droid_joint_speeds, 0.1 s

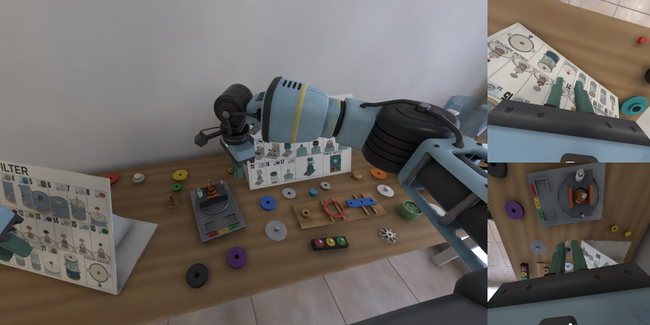R joints 117 18 -91 76 -90 89 -48, 579 -82 161, -1 -1 -100, 96 27 -1, 14. L joints 130 72 -109 107 -88 82 33, 462 418 148, -1 0 -100, 0 100 0, 23. Torso joints 392. Base. Head -12 43. Camera 200 -18 560, 71 -16 -69, -21 -98 0

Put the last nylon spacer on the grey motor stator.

[-0.06, -0.51, -0.01, -0.72, -0.03, -0.04, -0.21, 0.90, 0.00, 0.00, 0.00, 0.01, 0.00, 0.00, 0.01, 0.79, 0.000, 0.000, 0.000, 0.00, 0.00, 0.00]
